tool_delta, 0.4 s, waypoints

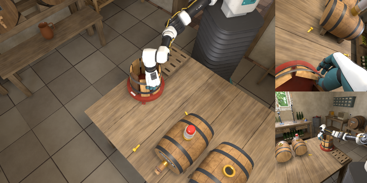R 37 973 650, -20 93 32, 37 37 -85, 15, tips 15 32 124, 24 64 127, 3 60 125, -13 56 121, -28 59 109. Base. Camera 1909, -4 85 52, 100 5 0

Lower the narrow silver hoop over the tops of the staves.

R500498494500500500501t500497501i498496498m501500500r500503500l501503500 B500500500
